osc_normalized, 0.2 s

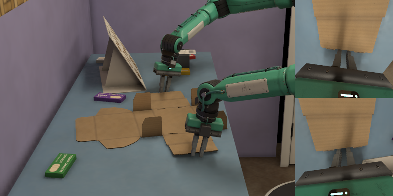R 660 -300 15, 20 2 -98, 97 14 20, 15. L 664 291 16, 21 -3 -98, -96 16 -21, 15. Base. Camera 1005 1595 727, -13 -92 -36, -99 16 -4

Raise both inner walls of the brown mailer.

[-0.008, 0.006, 0.000, 0.004, -0.011, -0.213, 0.73, -0.011, -0.004, 0.000, -0.002, -0.005, 0.220, 0.73, 0.000, 0.000, 0.000]
